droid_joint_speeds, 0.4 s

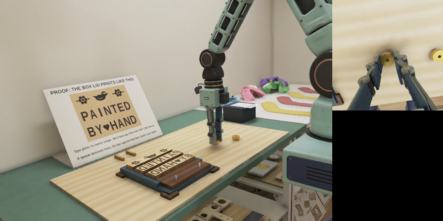R joints 17 25 12 122 -9 33 -3, 428 -51 49, 0 0 -100, 7 -100 0, 25. Torso joints 295. Base. Camera -134 728 379, 70 -68 -22, -71 -70 -8

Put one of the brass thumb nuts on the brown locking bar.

[0.11, -0.19, 0.22, 0.04, -0.03, 0.15, -0.61, 0.86, 0.000, 0.000, 0.000, 0.000]
